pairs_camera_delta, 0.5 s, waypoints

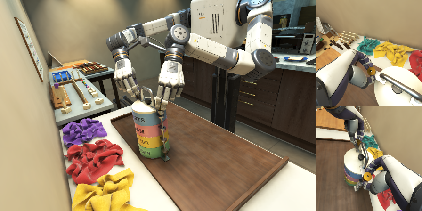R -87 -55 681, 37 84 40, -4 44 -90, 28, tips 15 26 124, 24 68 126, 7 68 125, -10 41 66, -22 40 59. L 9 -7 553, -18 88 44, 4 -44 90, 25, tips 14 -28 124, 24 -67 125, 6 -67 125, -10 -42 56, -22 -42 51. Base. Camera 488, -10 -90 -43

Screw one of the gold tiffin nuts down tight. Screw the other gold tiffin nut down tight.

R: position x=+1 y=+0 z=+1 rotation rx=+2.5 ry=+19.0 rz=+9.3 grip=-21 thumb thumb_x=+1 thumb_y=+7 thumb_z=-1 index index_x=-1 index_y=-8 index_z=-1 middle middle_x=-1 middle_y=-6 middle_z=+0 ring ring_x=+0 ring_y=+0 ring_z=-1 little little_x=+0 little_y=+0 little_z=+0 | L: position x=+1 y=+2 z=-1 rotation rx=+2.6 ry=+22.7 rz=+10.9 grip=-17 thumb thumb_x=+2 thumb_y=-9 thumb_z=-2 index index_x=-1 index_y=+4 index_z=-1 middle middle_x=+0 middle_y=+4 middle_z=-1 ring ring_x=+0 ring_y=+1 ring_z=+7 little little_x=+1 little_y=+2 little_z=+6 | base forward=+0 left=+0 turn_left=+0.0
